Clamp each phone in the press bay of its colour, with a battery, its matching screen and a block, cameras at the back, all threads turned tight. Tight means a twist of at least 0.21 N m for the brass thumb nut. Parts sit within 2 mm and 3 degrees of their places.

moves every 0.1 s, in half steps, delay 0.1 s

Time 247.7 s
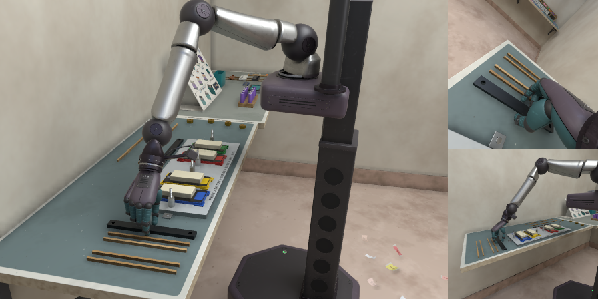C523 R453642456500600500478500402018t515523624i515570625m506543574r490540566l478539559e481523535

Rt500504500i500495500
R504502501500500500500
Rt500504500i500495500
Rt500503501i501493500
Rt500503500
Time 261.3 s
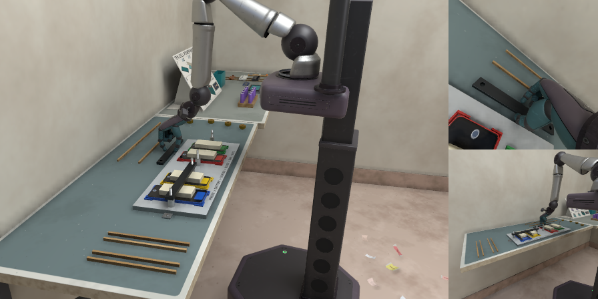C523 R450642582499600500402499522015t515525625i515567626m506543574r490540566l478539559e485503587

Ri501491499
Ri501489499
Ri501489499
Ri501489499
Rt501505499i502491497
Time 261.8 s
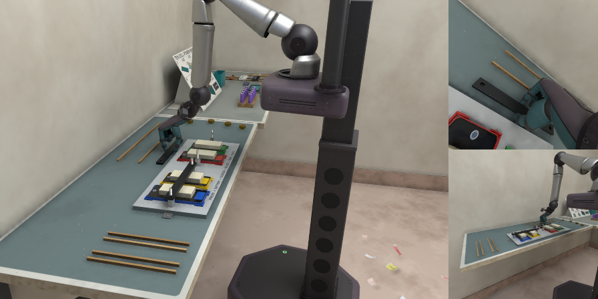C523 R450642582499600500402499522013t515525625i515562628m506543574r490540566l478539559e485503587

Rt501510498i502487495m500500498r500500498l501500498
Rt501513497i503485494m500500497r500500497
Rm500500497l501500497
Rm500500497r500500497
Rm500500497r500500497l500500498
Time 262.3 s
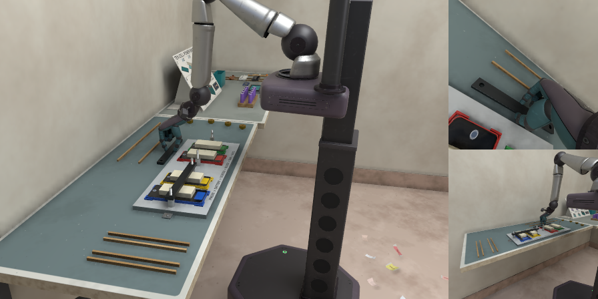C523 R450642583499600500402499522011t515527624i516561627m506544571r490540563l479539556e485503587

Rm500500497r500500497l500500498
hold
Rm500500497r500500497l500501498
hold
R508502498m500500497r500501497l500501498
R508494498
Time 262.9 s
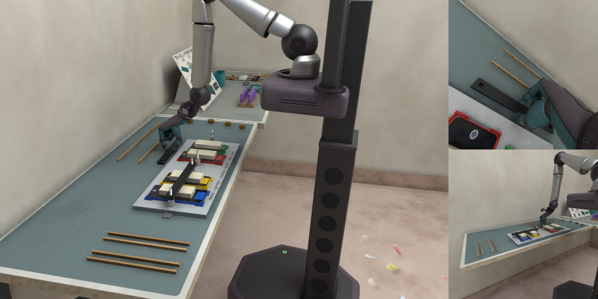C523 R450642583499600500402499522011t515527624i516561627m506544566r491541558l479540553e485503587

R506474499m500501497r499501499l500501498
R504446499
R504408499r499501499l500501499
R510382498
R536390489
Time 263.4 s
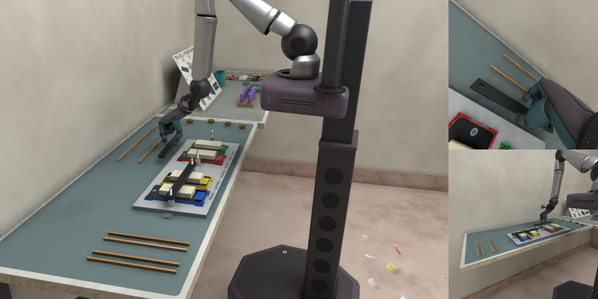C523 R451631582500600500402500522011t515526624i516560626m506545563r490542556l478542551e492493585

R571416477
R611452463
R640476453
R645492452t502512497r500501500
R634502457
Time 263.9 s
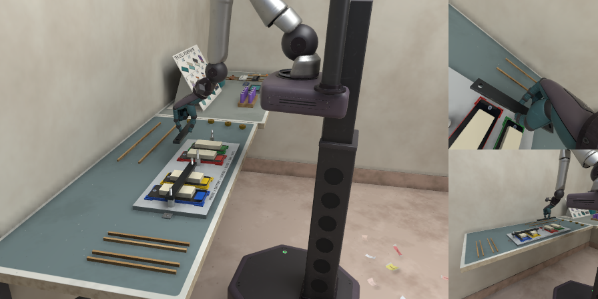C523 R471621575500600500402500522011t515526624i516560626m506545563r490542556l478542551e500482581

R598510470
R562516481
R531514492
hold
hold
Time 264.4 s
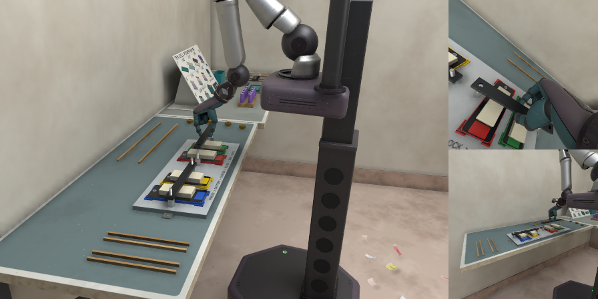C523 R483623571500600500402500522012t515526624i516560626m506545563r490543556l478542551e496486580

hold
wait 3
R500500500
R498500500500502500500
R498504500500504500500
R498508500
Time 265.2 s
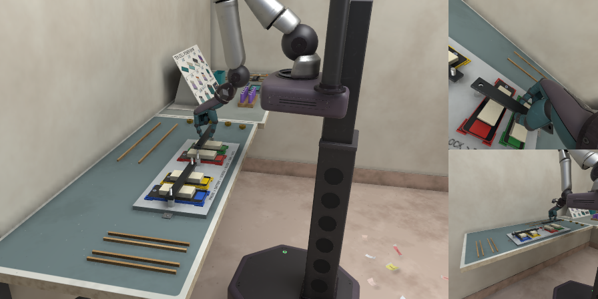C523 R483623571500600500402500522012t515526624i516560626m506545563r490543556l478542551e495486580

R500512500
R502512500
R502510502
R498506502
R498504502
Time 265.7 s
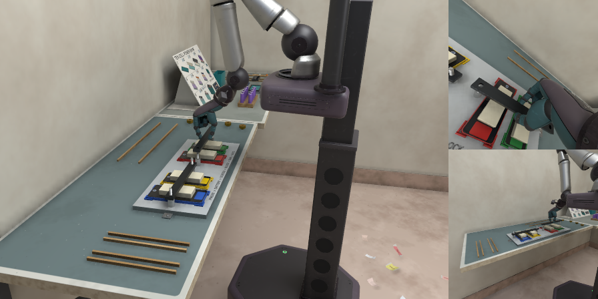C523 R483626571500600500403500523012t516526624i516560626m506545563r490543556l478542551e493489580

Rt502512497i501487496
R502500502
R504500501
R506500501
R508500498
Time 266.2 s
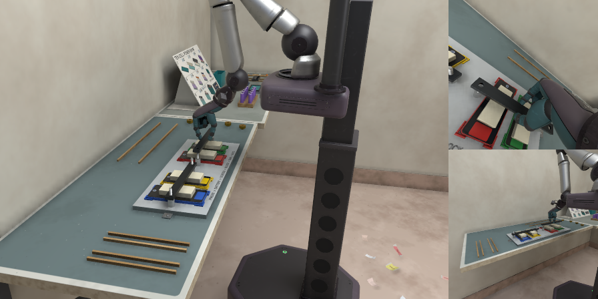C523 R482626571500600500403500523012t516526624i515560626m506545563r490543556l478542551e493490580

R508500498
hold
R502500502
R500502502
R500506502
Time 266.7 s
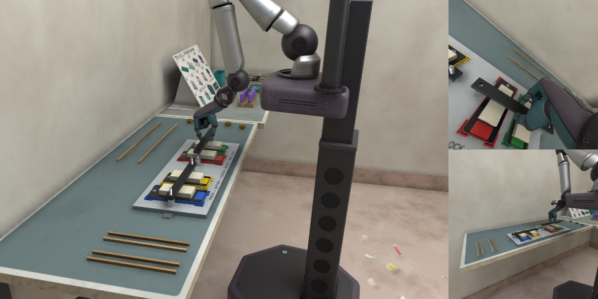C523 R483627571500600500403500523012t515526624i515560626m506545563r490543556l478542551e492490580

R500510502
R500512502
R502514502
R502514500
R502514500
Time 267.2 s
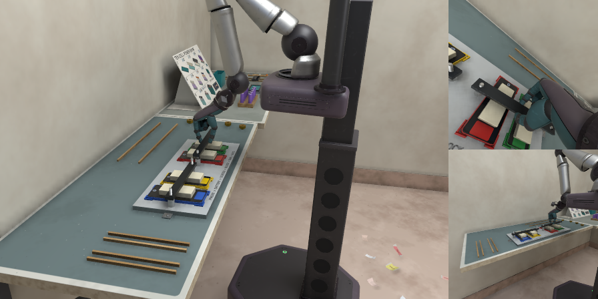C523 R483629571500600500403500523012t516526624i515560626m506545563r490543556l478542551e490493581

R502514500
R502512502
R502512502
R502510502
hold
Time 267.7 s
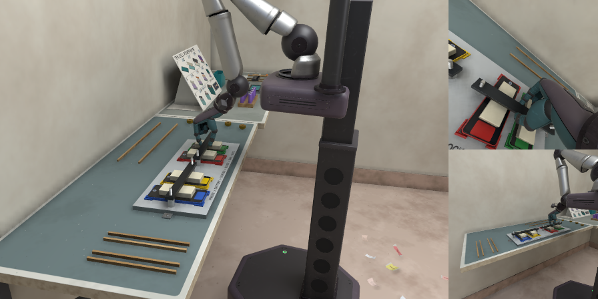C523 R483632571500600500403500523012t516526624i515560626m506545563r490543556l478542551e488497581

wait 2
Rt501509498i501490497
Rt500503499i500497499
R502500500t500499500i500501500
Rt500497500i499503500
Rt500495500i499505500
R502500502t500491500i499513499m500499505r500499502l500498504
Rt500496500i500510499m500499504r500498506l500499503
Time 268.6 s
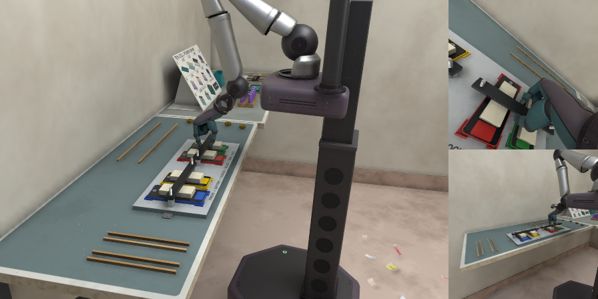C523 R483633571500600500403500523017t515523624i515563627m506545563r490543556l478542551e487497581

Rt500502500i500505499m500499507r500498506l501498505
R502496502m500500506r500500502l501500503
R502486502i500499500m500500506r500500502l500500503
R502470500m500500502r500500502l500500502
R502452500m500500502
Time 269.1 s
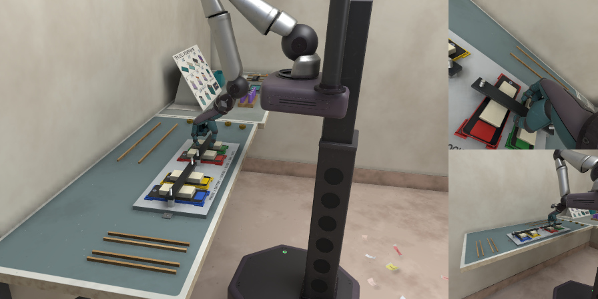C523 R483632571500600500403500523021t515522624i515572625m506543573r490541562l478540557e488496581

R502442500r500500502l501500501
R504448501r500500502l501500501
R502462502
R502478502r500500501l500499501
hold
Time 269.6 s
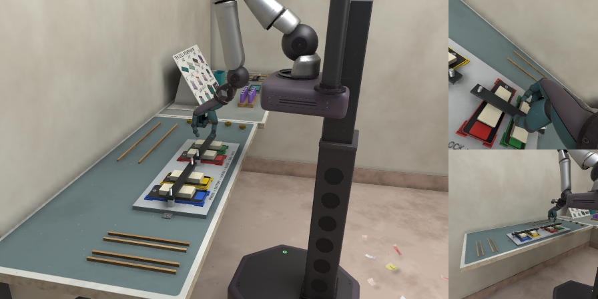C523 R483623571500600500403500523021t515522624i515572626m507543574r490541565l479540559e496485579

hold
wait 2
Ri500501500m500500501
Rt499492502i501510502m499501510
Rt499480502i503521502m498514535
Rt500472499i506527499m498542547
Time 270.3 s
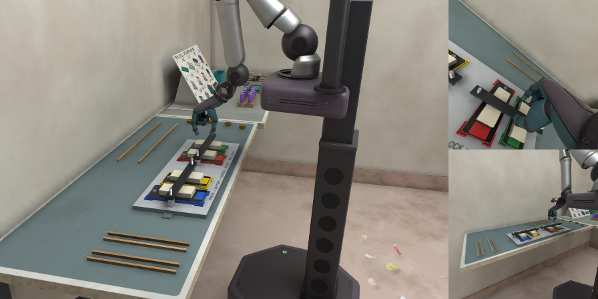C523 R483622571500600500403500523030t515517626i515579627m506543581r490540566l478539559e497484579

Rt501475497i505520497m500554537
Ri506512497m502546515
Rm502526501
Rm501511499
hold
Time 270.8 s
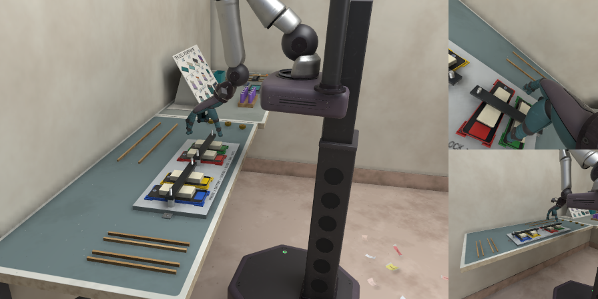C523 R483622571500600500403500523096t515488623i523605625m506603626r490540566l478539559e497484579

hold
hold
R512498520t500517501i500488501m500488500
R523498544500496502500
R541498580500488502500t499514501i500488500m500488500
R554500605500478500500t499513500i500489500m500488500
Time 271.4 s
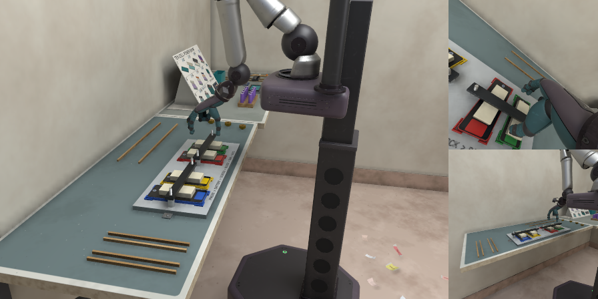C523 R485622576500600500402500521074t515504624i524593625m506594625r490540566l478539559e498485585

R566500625498466500500t500514500i500488500m500488500
R572500634498456500500t500512500i500489500m500488500
R575500638500450500500t500503500i500490500m500489500
R578500641500448500500t500502500i500495500m500495500
R578500643502446500500t500499500i500499500m500499500
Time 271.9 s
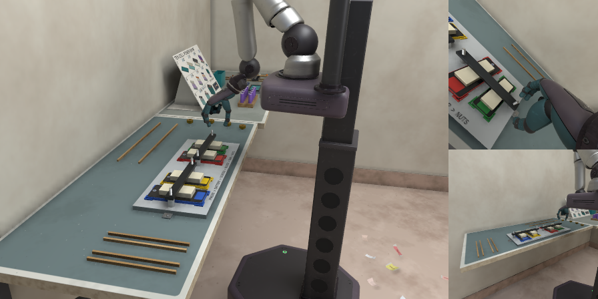C523 R497622602499600499400499494045t515517625i524576626m506577625r490541566l478539559e516484612

R581500647502446500500t501510498i499495499m500496499r500500499l501500499
R583504648502444498500t500501500i500498500m500498500r500500501l501500500
R585510646500444498500t500509499i500494499m500494499r500500499l500501499
R584522642499448496500t500497500i500501500m500500501r500500501l500500501
R581534637499454496500t500497500i500502500m500501500
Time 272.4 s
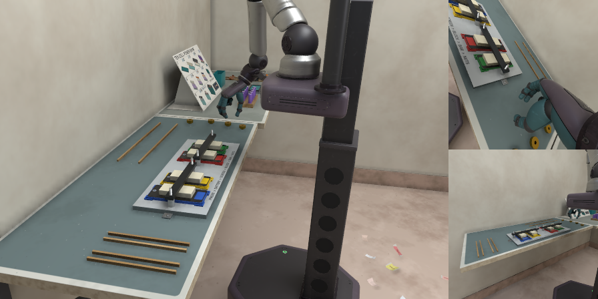C523 R511623631499600500409499459033t515524624i523572625m506573625r490540565l479539559e528487625

R568550615500468498500
R550562588500480498500
R531562553
R515550525
R506530509
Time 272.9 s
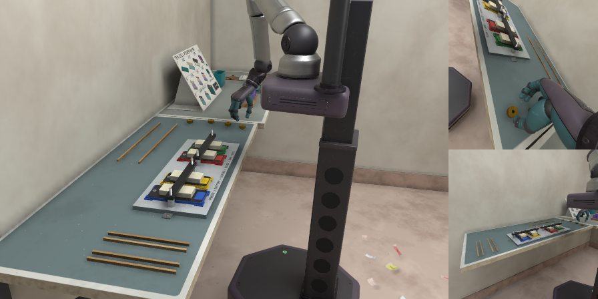C523 R521634648500600499416500446040t515519624i524574625m506575625r490540566l479539560e529501636

hold
hold
R502500498
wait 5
R501498496
hold
R499498496
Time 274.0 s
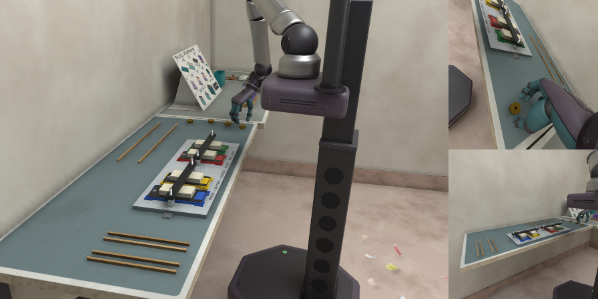C523 R521636649500600500416500446040t515519624i524574625m506575625r490540566l479539560e529503637

hold
hold
hold
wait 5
R504516497
R505532495
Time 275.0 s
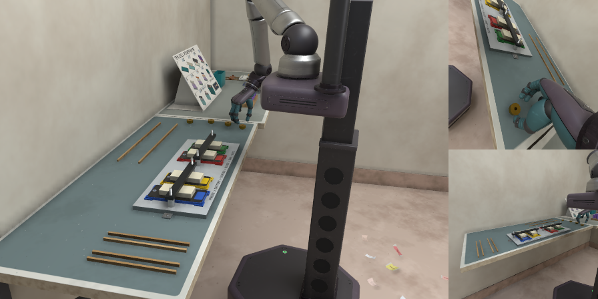C523 R521636648500600500416500446040t515519624i524574625m506575625r490540566l479539560e528503637

R505540495502500502500
R504534497
R504524497
R504514497
hold
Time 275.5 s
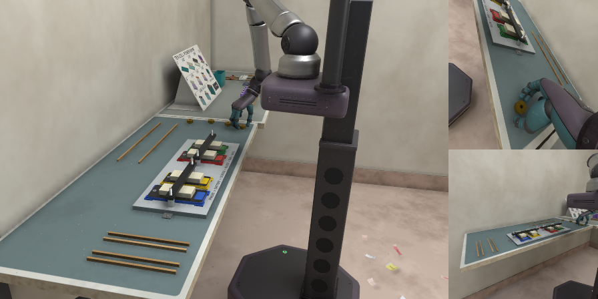C523 R521642648500600500416500446040t515519624i524574625m506575625r490540566l479539560e529508640

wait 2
Rt500505500i500496500m500495500
hold
Rm500495500
Rt500504500i500495500m500495500
hold
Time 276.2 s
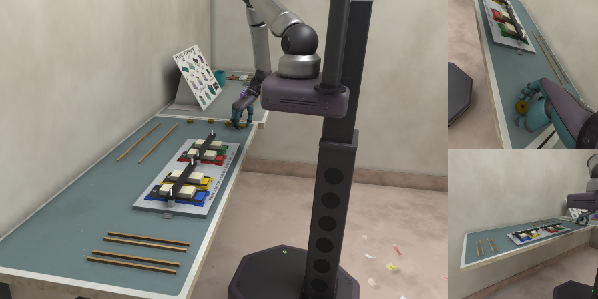C523 R522642648500600501416500446034t515522624i524572625m506570625r490540566l479539560e529508640

Rt500504500i500495500m500495500
Rt500504500i500495500m500495500
Rt500504500i500495500m500495500
Rt500502500i500494500m500501500
Rt500500499i500494500m500501500
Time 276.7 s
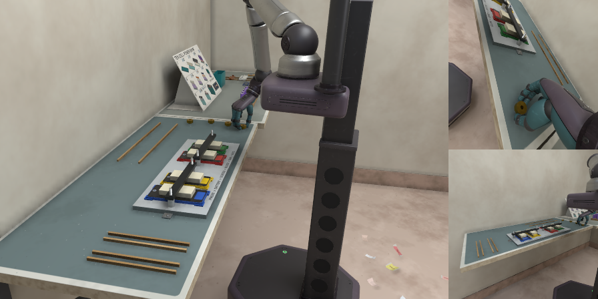C523 R521642648500600501416500446025t515524625i524566626m506564626r490540566l479539560e529508640

Ri500494500
Rt500504499i500498499m500498499
Rt501509499i499497499m500496499r500500498l500500498
Rt501513498i499495498m500495498r500500497l501500497
R502502500r500500497
